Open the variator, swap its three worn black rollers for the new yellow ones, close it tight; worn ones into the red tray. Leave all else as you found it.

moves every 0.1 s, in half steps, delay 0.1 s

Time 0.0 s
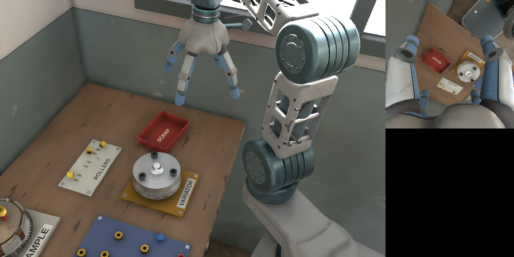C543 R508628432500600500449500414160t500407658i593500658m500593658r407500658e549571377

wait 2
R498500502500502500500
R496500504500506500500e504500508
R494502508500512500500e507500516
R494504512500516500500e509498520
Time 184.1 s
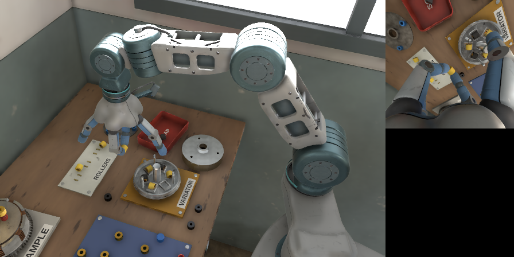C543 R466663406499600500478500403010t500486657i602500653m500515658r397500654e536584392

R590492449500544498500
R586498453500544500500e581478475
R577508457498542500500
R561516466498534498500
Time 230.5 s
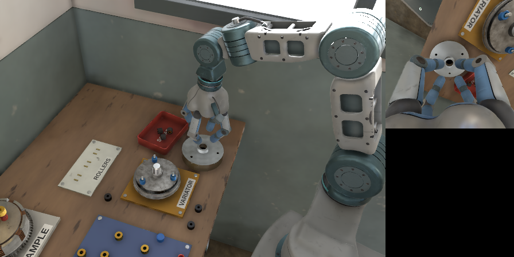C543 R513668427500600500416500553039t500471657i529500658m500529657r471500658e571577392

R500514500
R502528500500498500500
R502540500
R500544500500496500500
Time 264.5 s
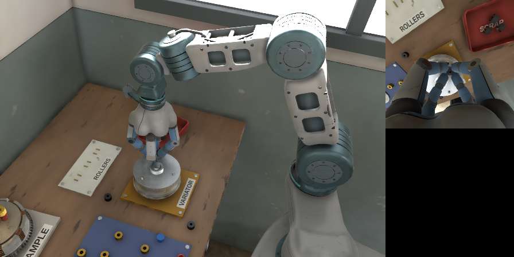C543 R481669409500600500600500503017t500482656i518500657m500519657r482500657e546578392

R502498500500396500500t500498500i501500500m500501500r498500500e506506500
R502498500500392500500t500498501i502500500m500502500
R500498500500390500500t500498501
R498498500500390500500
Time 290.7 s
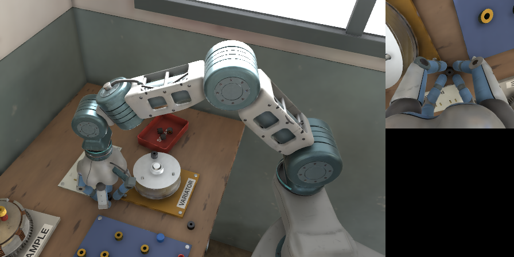C543 R453687387500600500401500489026t500478657i522500657m500522657r477500657e519592385

Rm500495500
Rt500505500
Rt500505500i495500500m500495500r505500500
Rt500502499i496500498m500496498r504500498
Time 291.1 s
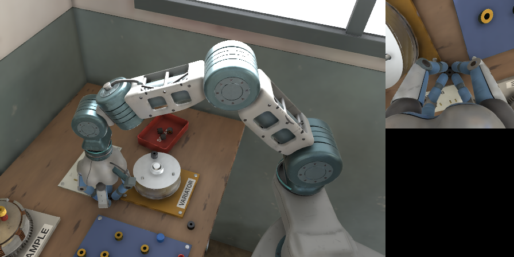C543 R453687387500600500401500489017t500482657i518500657m500518657r482500657e519592385

Rt500507496i488500494m500487494r512500494
Rt500512493i480500489m500480489r520500489
Rt500513493i479500488m500479488r521500488
R502492500
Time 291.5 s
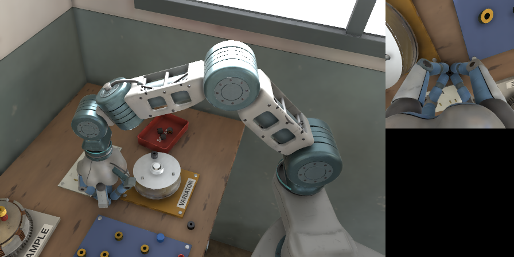C543 R453688387500600500401500489012t500484656i516500656m500516657r484500656e519592385

R502476500
R500460500500482500500
R500450500500450500500
R506448500500422500500
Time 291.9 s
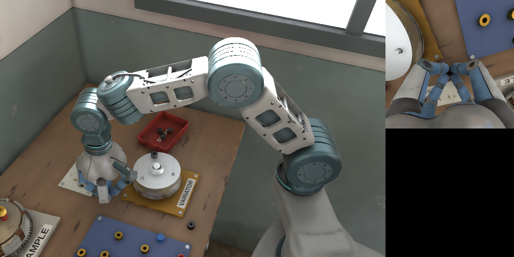C543 R454682387500600500402500480012t500485656i515500656m500516657r484500656e520590385

R512448502500406500500
R518452505500400500500
R522454505500398500500
R528456505502398500500
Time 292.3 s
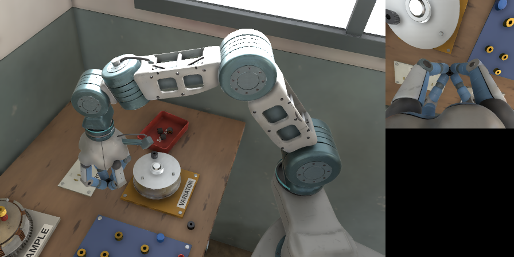C543 R457670388499600499443499418012t500485656i515500656m500516657r484500656e527585386

R532458505502398500500e534490501
R536464505500400498500
R540468507500400498500
R544476507500398500500
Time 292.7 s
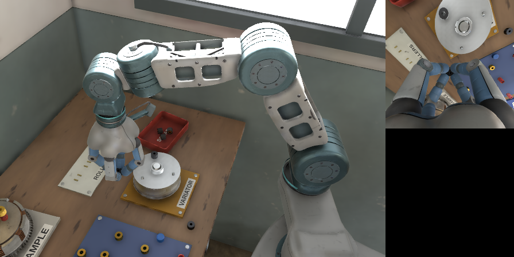C543 R464662389500600500512500401012t500485656i515500656m500516657r484500656e535582386

R548484508500398500500
R548498510500398500500
R540518507500398498500
R528530505500412498500
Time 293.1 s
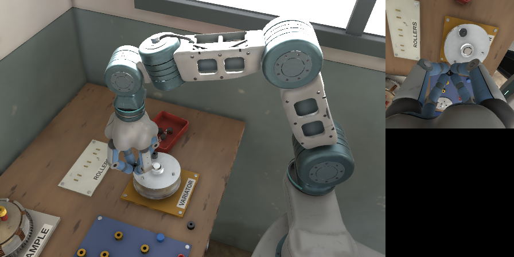C543 R473661390500600500569500428012t500485656i515500656m500516657r484500656e542579386

R514530502500434500500
R504522502500460500500
hold
R500504500
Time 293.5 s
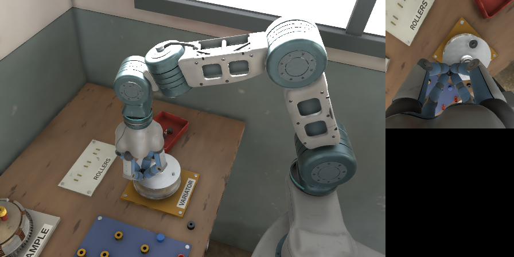C543 R476667391501600500593499462012t500485656i515500656m500516657r484500656e544579386

hold
R502500500500500502500
hold
hold
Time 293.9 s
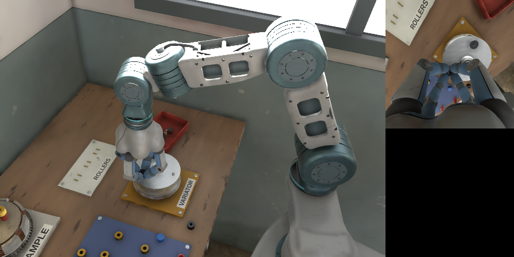C543 R476667391500600500593500462012t500485656i515500656m500516657r484500656e544579386

R498506500
R498512500
R500514500
R500512500500508500500
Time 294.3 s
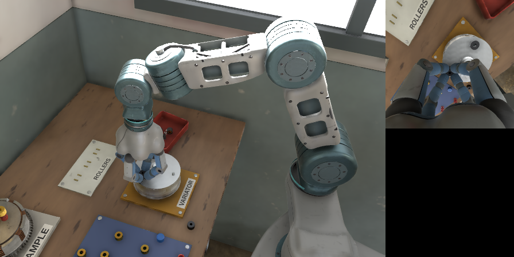C543 R476668391500600500593500462012t500485656i515500656m500516657r484500656e544579386

R500508500500546500500e496506500
R500504500500586500500e502510498
R500504500500610500500
R500504500500616500500
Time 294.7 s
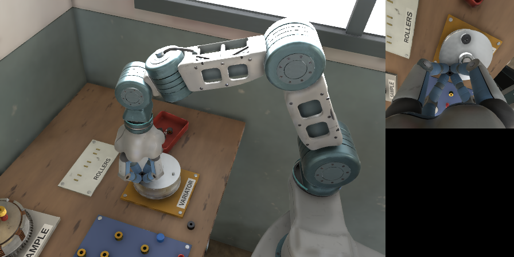C543 R476669391500600500570500429012t500484656i515500656m500516656r484500656e544580386

R500504500500616498500
R500502500500616500500
R500502500500616500500
R500502500500616500500
